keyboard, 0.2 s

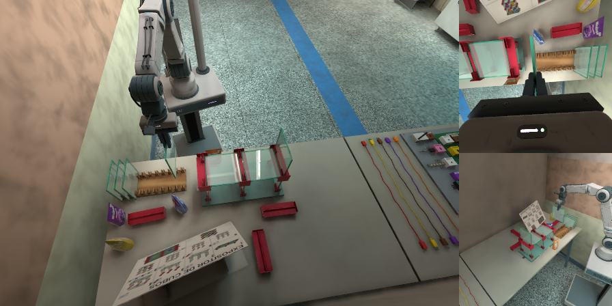R -229 610 416, 2 99 -17, -99 -1 -14, 4. Base. Camera 1825, -1 85 53, 100 1 0

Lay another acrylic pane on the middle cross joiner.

> d51 r16 w2 x4
